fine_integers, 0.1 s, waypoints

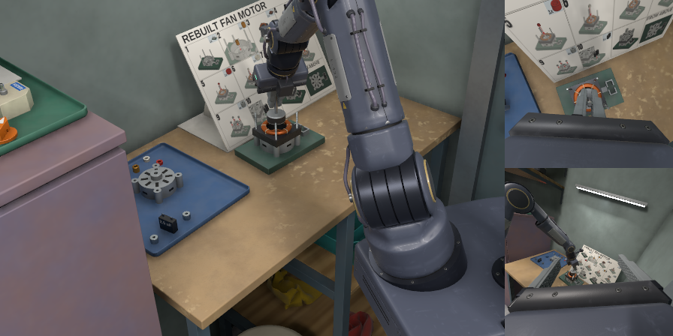R 349 -121 489, 55 83 -7, 78 -48 39, 110. L 574 249 135, 44 2 -90, 5 -100 0, 8. Base. Camera -668 588 857, 80 -18 -58, -25 -97 -5
34863,-12121,48880,-15693,-13166,-18281,11000,57360,24923,13544,-30469,-685,-7047,760,0,0,0

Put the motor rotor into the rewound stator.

34863,-12070,48885,-15686,-13170,-18291,11000,57330,24934,12783,-30467,-679,-7057,29,70,35,-13
